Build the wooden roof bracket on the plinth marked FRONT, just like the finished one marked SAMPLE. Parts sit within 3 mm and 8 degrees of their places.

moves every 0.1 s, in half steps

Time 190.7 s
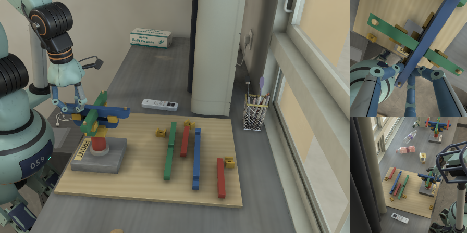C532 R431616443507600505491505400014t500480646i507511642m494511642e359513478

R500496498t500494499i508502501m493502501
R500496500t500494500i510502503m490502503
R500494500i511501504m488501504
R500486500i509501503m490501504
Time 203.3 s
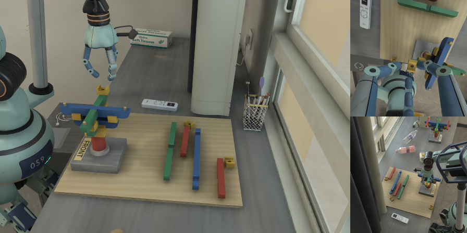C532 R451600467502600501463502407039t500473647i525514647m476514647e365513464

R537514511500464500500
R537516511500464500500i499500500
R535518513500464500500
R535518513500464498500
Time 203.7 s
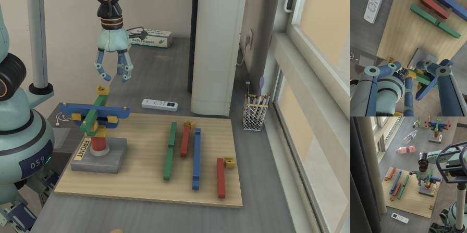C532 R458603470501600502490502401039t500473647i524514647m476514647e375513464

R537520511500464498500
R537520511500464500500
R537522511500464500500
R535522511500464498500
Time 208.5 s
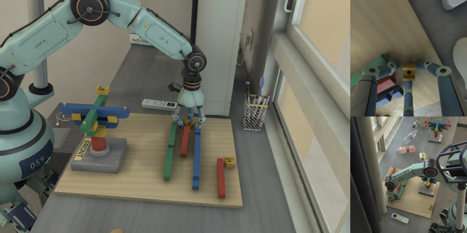C532 R516658488500600500593500536040t500472647i524514647m476514647e443550475

hold
Rt500505500m504498500
Rt500505500i494497499m505498500
Rt500505500i495497500m504497500
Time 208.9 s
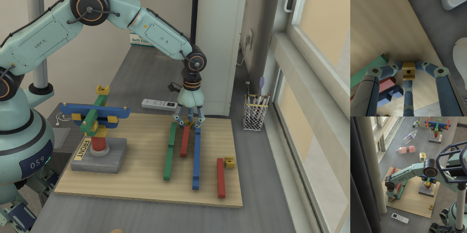C532 R516658489500600500593500536031t500477647i521512647m480512647e443550475

Rt500501500i497498500m502499500
Rt500503498i496497498m504498498
hold
R500494500
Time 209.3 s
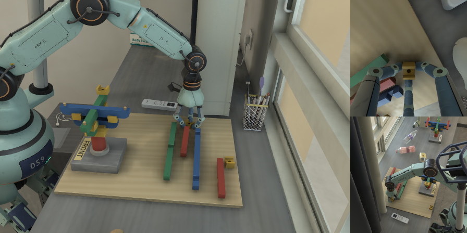C532 R516658488500600500593500536028t500478646i520512647m482511646e443550475

R500476500m502499499
R495450495500498500500
R486426488500496500500
R473414476500494500500
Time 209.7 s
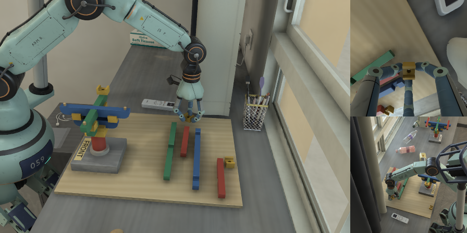C532 R515648487500600500593500537027t500479646i520512647m482510646e438545474

R461418462498490500500
R452426453498488500500
R446428450500488500500
R443432448500486502500
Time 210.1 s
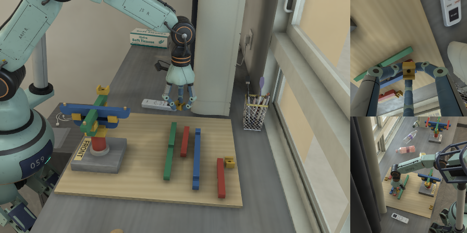C532 R505631478501600500590499545027t500479646i520512647m482510646e425532469

R441438444500486502500
R437442441500486502500
R435446441498486502500
R434448438498484500500
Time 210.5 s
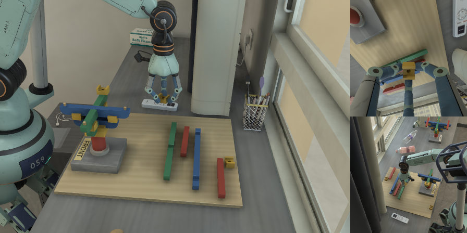C532 R491618465501600499584499554027t500479646i520512647m482510646e410523465

R434452438500484500500i496496498
R434458436500484502500
R430462434498484502500
R430468434498484502500
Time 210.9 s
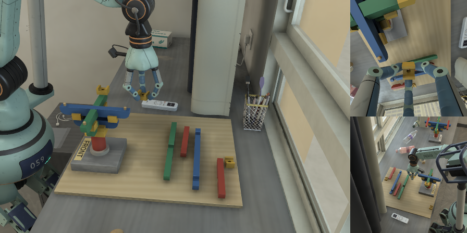C532 R477609452502600500577499564027t500479646i520511647m482510646e394517463

R429472432498482500500
R427480429498482500500
R427488429498484502500
R429494432498484502500
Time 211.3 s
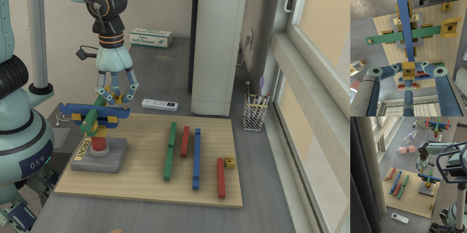C532 R460604437503600499568499573027t500479646i520511646m482510646e381514465

R434500436498484502500
R443508444498486502500
R452512451500488500500
R464514465500492500500
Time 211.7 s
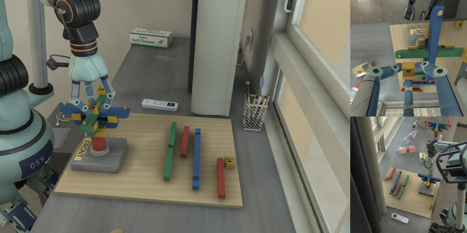C532 R448605425503600500560498580027t500479646i519510646m482510646e376513469

R475514476498494502500
R488510486
R495508493
R498504498
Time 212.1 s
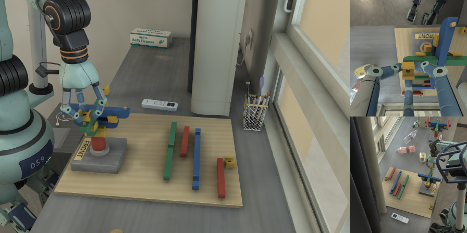C532 R444608421503600499558499582026t500479646i519510646m482510646e377513469

hold
R500500500
hold
hold
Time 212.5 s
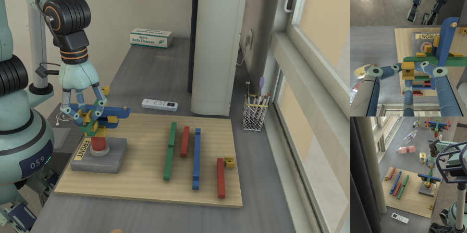C532 R444608421502600499558499582026t500479646i519510646m482510646e377513469

R500506500501502504500
R498512500503504506500
R498514498
R500514498500502502500
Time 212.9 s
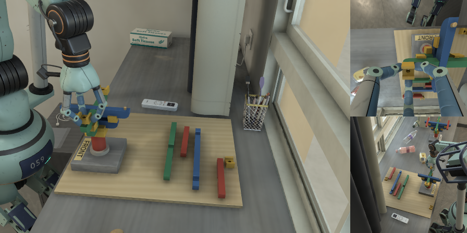C532 R444610421500600501559500581026t500479646i519510646m482510646e379513468

R500510500
R500506500i496499499m501499500
R500504500
hold
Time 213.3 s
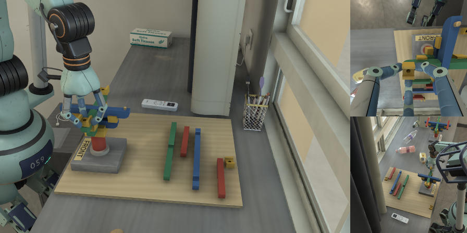C532 R444611421499600500560500580027t500479646i519512646m482510646e379513467

hold
Ri497496498
Rt500502500i498497499m501500500
Rt500501500i499499500
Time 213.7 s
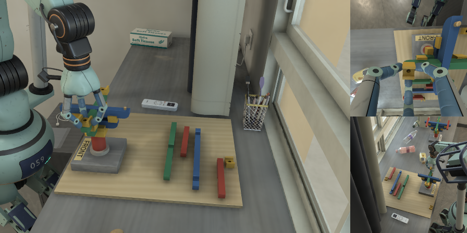C532 R444611421499600500560500580027t500478646i519512647m481510646e379513467

Rt500499500i501501500m499501500
Rt500497500i503502500m497502500
Rt500496500i504502500m496502500
hold
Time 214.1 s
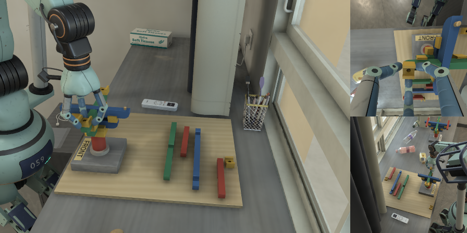C532 R444611421499600500560500580033t500475647i521514647m479512647e379513467

Rm497502500
Rt500499500
Rt500499500
Ri501499500
R500498500t500499500
hold
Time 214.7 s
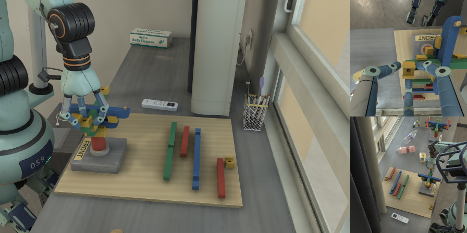C532 R444611421499600500560500580038t500473647i524514647m476514647e379513467

R500492500
R500474500
R500460500
R498462502500500498500
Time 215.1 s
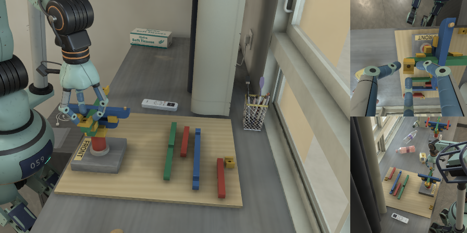C532 R444606421499600500560500580039t500473647i524514647m476514647e378513468

R500474500
R500486500
hold
hold
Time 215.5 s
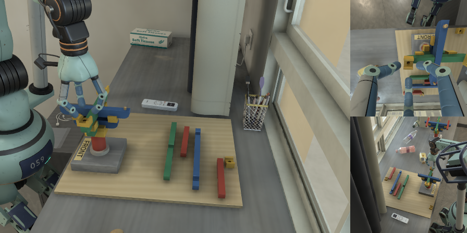C532 R444603421500600500560500580039t500473647i524514647m476514647e376513469

hold
B500499502
B501496506
B502492512
B504487519
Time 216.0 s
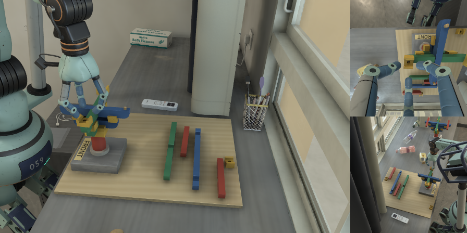C532 R445603420500600500557500582039t500473647i524514647m476514647e376513468

B506482526
B507478532
B507475538
B508473542
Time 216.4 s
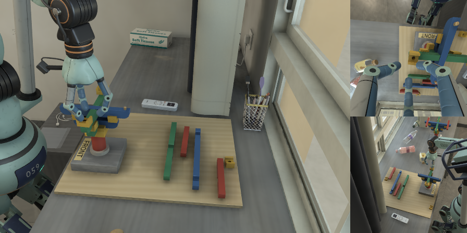C532 R448603417500600500549500587039t500473647i524514647m476514647e375513458

B510469547
B511467550
B512465553
B512464555
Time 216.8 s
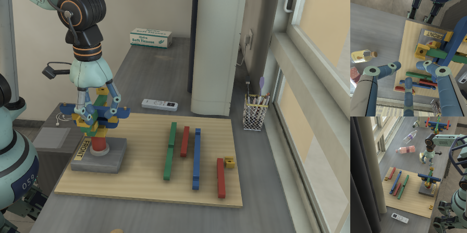C532 R454603414500600500535500594039t500473647i524514647m476514647e375513443

B512464555
B512463556
B512464556
B512465554
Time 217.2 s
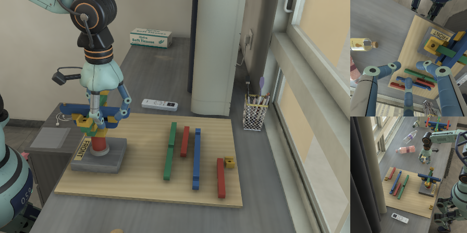C532 R461603411500600500518500598039t500473647i524514647m476514647e378513427

B511466552
B510467550
B509469546
B509473540
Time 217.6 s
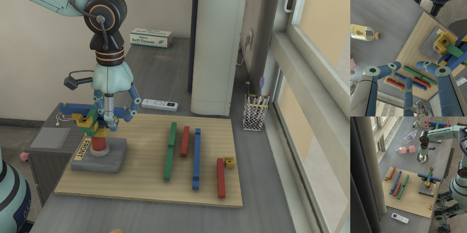C532 R467603409500600500504500600039t500473647i524514647m476514647e383513412

B508476536
B506480532
B505484526
B504488518
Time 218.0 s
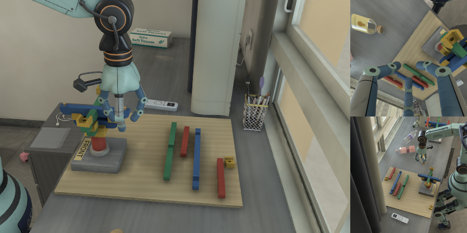C532 R471603409500600500495500600039t500473647i524514647m476514647e388513404

B502492511
hold
hold
hold
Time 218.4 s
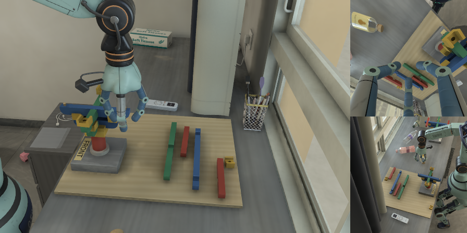C532 R471603409500600500494500600039t500473647i524514647m476514647e389513402

hold
hold
hold
hold
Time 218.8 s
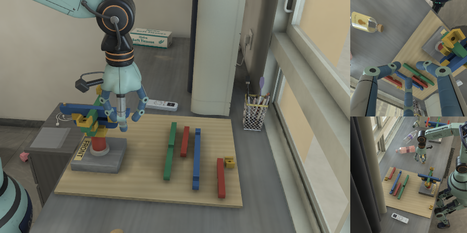C532 R471603409500600500494500600039t500473647i524514647m476514647e389513402

R495488509t500499500i501501500m499501500
R487476524500502500500
R473474551500504500500
R462480573500506500500
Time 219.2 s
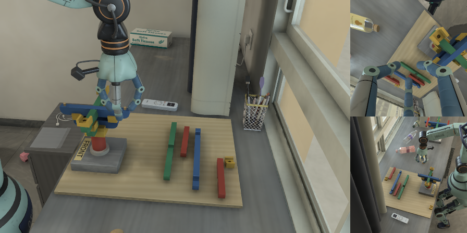C532 R467598417500600500496500600041t500472647i525514647m475514647e385513401

R454488585500508500500
R452494588502508500500
R451498590502508502500
R451502590502508502500
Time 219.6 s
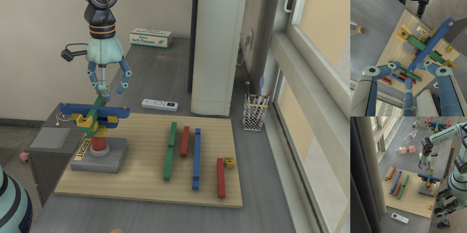C532 R457597436500600499502501600041t500472647i525514647m475515647e383513396

R451504592502508502500
R451508592504508503500
R451514590502508500500
R451518592502508500500
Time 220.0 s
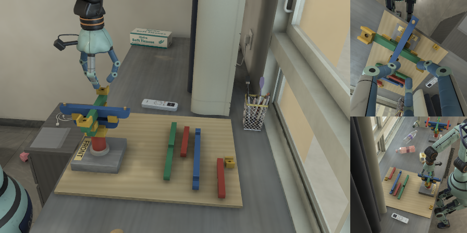C532 R447599455501600499508501600041t500472647i525514647m475515647e388513394

R453524591502508502500
R454534589502508502500
R457544581504506503500
R459554575504506503500
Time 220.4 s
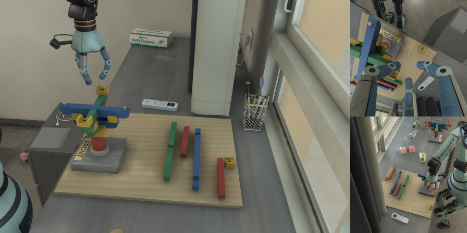C532 R437607474500600499513501599041t500472647i525514647m475515647e396514401

R467566566502506500500
R472580559502504500500
R475590547502504500500
R481596536
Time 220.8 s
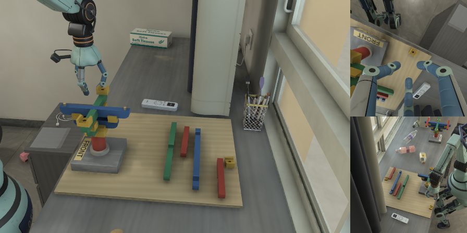C532 R431624485501600499516501599041t500472647i525514647m475515647e402516414

R489596525502502500500
R492592515
R495582509
R497572504
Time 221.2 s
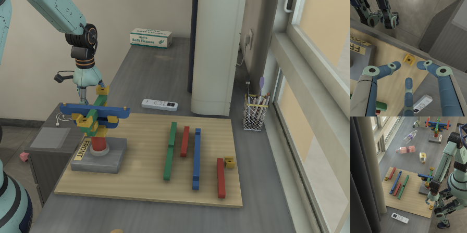C532 R429643488500600500517500599041t500472647i525514647m475515647e407521426

R500554502
R500536500
R498520500
R500510500
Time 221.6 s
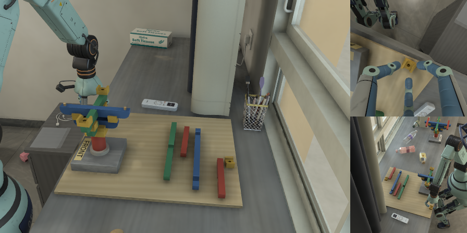C532 R429650489500600500517500599041t500472647i525514647m475515647e410524431

R500504500
hold
hold
R504510501
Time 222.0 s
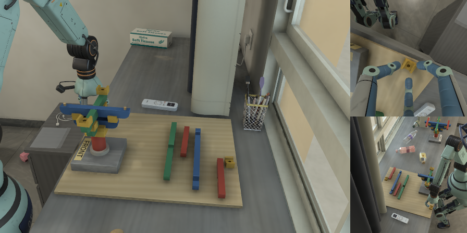C532 R429650489500600500517500599041t500472647i525514647m475515647e410524432

R506522501
R504530501
R502534500
R500526500500502500500
